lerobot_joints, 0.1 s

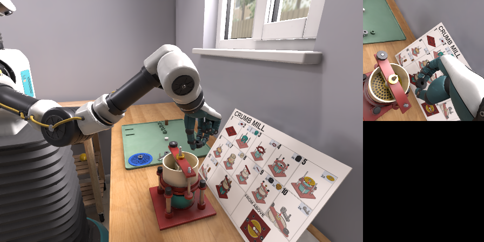R joints 67 36 61 50 -101 -41, 595 -473 242, 0 1 -100, 84 54 1, 21, tips 15 28 124, 24 64 126, 7 65 125, -10 42 56, -22 42 51. Torso joints 308. Base. Camera 389 -907 490, 32 88 -36, 94 -34 1
{"j1.pos": 66.7, "j2.pos": 36.5, "j3.pos": 61.2, "j4.pos": 49.6, "j5.pos": -101.3, "j6.pos": -40.8, "grip.pos": 22, "thumb_x.pos": 15.4, "thumb_y.pos": 28.4, "thumb_z.pos": 124.2, "index_x.pos": 23.9, "index_y.pos": 64.3, "index_z.pos": 125.6, "middle_x.pos": 6.8, "middle_y.pos": 64.6, "middle_z.pos": 125.2, "ring_x.pos": -10.1, "ring_y.pos": 42.4, "ring_z.pos": 56.1, "little_x.pos": -22.0, "little_y.pos": 42.1, "little_z.pos": 50.8, "t1.pos": 308.3, "forward.pos": 0.0, "left.pos": 0.0, "turn_left.pos": 0.0}

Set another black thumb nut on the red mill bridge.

{"j1.pos": 66.8, "j2.pos": 36.4, "j3.pos": 61.1, "j4.pos": 49.4, "j5.pos": -101.3, "j6.pos": -40.8, "grip.pos": 6, "thumb_x.pos": 16.9, "thumb_y.pos": 42.4, "thumb_z.pos": 120.2, "index_x.pos": 22.7, "index_y.pos": 56.8, "index_z.pos": 123.6, "middle_x.pos": 6.4, "middle_y.pos": 57.2, "middle_z.pos": 122.3, "ring_x.pos": -10.6, "ring_y.pos": 41.9, "ring_z.pos": 56.7, "little_x.pos": -21.6, "little_y.pos": 42.1, "little_z.pos": 50.7, "t1.pos": 308.3, "forward.pos": -0.3, "left.pos": -1.0, "turn_left.pos": -1.0}
